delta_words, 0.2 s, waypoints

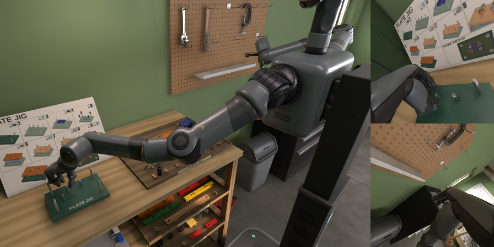R 485 381 1393, 30 93 21, 27 -29 92, 96, tips 17 -13 122, 29 106 123, 6 107 125, -18 107 121. L -443 623 645, -5 100 3, 95 5 -32, 29, tips 17 -24 123, 26 -70 124, 6 -70 124, -13 -40 67. Base. Camera 687, 1 49 87, 100 -1 0

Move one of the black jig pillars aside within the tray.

R right 0t500500500i500500500m500500500r500500500 L right 8 up 35 away 6 tipaway 0 open 3t500502500i500499500m500499500r500500500
